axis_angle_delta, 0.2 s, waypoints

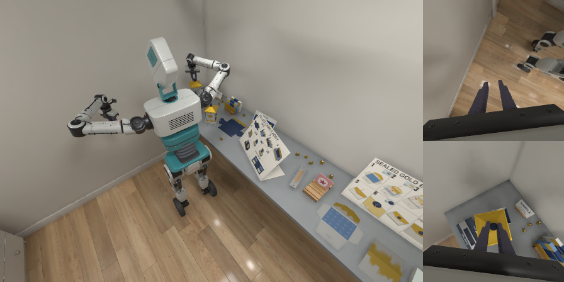R 532 -417 1109, 36 -24 -90, -57 -82 -1, 20. L 407 372 998, 0 -1 -100, -77 -63 0, 29. Base. Camera -889 291 1909, 59 -36 -72, -55 -84 -3

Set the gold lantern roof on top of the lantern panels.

right position: -1.9 -1.2 -4.2; rotation: -0.02 0.53 0.85 1.2; gripper: 1.2
base: 0.0 0.0 0.0
